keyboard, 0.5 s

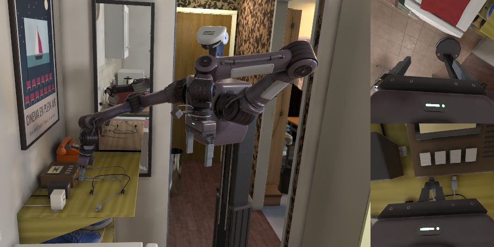R -480 687 1449, -21 98 -2, -10 0 100, 14. L 59 357 945, 0 100 0, -45 0 89, 110. Base. Camera 732, 1 26 97, 100 -5 0

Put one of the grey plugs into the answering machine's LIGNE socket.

R> a17 r1 s2 j1 x14
